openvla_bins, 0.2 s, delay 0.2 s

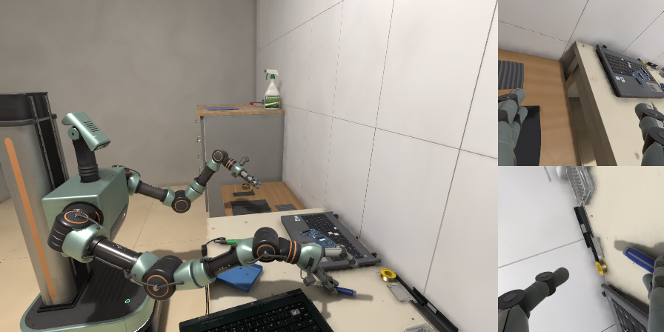R 269 278 696, 96 29 3, -27 82 51, 92, tips 0 -23 144, 12 91 139, -12 82 143. L 38 88 1282, 79 59 -18, -12 -14 -98, 126, tips 0 75 145, 12 -74 147, -12 -74 147. Camera 575, -1 -95 -30

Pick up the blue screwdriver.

128 128 128 128 128 128 190 128 128 128 128 128 128 128 128 128 128 128 128 128 128 128 255 128 128 128 128 128 128 128 128 128
